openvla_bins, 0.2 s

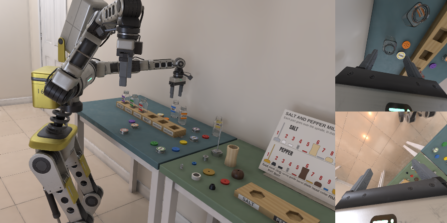R -130 -104 919, -10 94 31, 0 -32 95, 110. L 53 -104 1897, -11 95 30, -66 16 -73, 72. Base. Camera 644, 10 -94 -32

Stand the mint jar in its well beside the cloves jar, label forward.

128 128 128 128 128 128 255 130 134 130 128 127 126 167 128 128 128
